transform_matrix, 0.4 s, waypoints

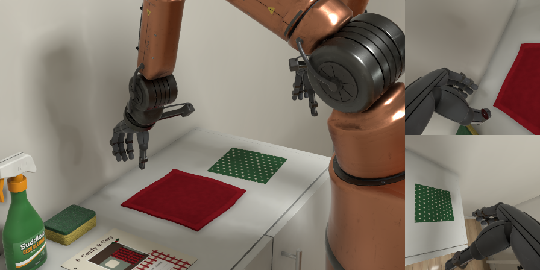R 455 67 200, 0 0 -100, 100 0 0, 81, tips 13 -10 103, 18 89 104, 3 90 105, -11 90 102. L 452 442 115, 0 -1 -100, -93 -37 0, 39, tips 13 -13 104, 18 -64 105, 3 -66 105, -11 -67 102. Camera -807 615 726, 89 -22 -40, -25 -97 0
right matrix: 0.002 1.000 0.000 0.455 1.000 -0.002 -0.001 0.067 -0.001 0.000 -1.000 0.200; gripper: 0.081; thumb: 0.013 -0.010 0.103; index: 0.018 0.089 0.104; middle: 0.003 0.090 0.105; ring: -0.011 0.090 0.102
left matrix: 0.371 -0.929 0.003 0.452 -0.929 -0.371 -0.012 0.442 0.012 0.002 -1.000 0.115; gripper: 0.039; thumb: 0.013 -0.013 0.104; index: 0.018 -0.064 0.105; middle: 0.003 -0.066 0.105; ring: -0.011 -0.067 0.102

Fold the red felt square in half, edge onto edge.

right matrix: 0.002 1.000 0.000 0.455 1.000 -0.002 0.000 0.067 0.000 0.000 -1.000 0.200
left matrix: 0.623 -0.782 0.008 0.496 -0.782 -0.623 -0.007 0.449 0.010 -0.002 -1.000 0.035; gripper: 0.026; thumb: 0.013 -0.020 0.104; index: 0.018 -0.058 0.105; middle: 0.003 -0.059 0.105; ring: -0.010 -0.059 0.102
